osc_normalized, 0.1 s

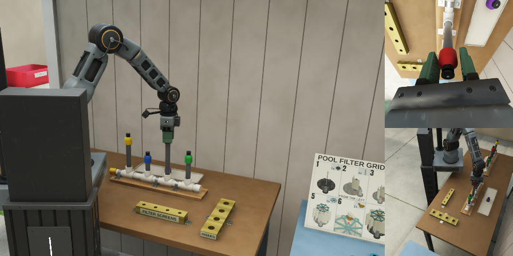R 272 -345 238, 0 0 -100, 99 -13 0, 38. Base. Camera -1204 -368 774, 95 -5 -31, -4 -100 3

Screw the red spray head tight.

[-0.001, 0.005, -0.001, 0.007, 0.001, 0.317, 0.19, 0.000, 0.000, 0.000]
